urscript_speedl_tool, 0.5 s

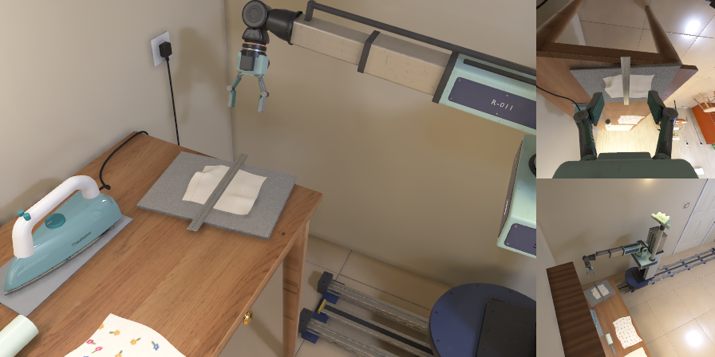R -58 626 1081, -15 88 -44, 95 0 -33, 70. Base. Camera 778, 0 63 78, 100 0 0

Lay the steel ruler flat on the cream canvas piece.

speedl(in_tool([-0.002, 0.000, -0.002, 0.00, 0.00, 0.00]), a=5)
rq_move(69)
set_base([0.000, 0.000, 0.000])
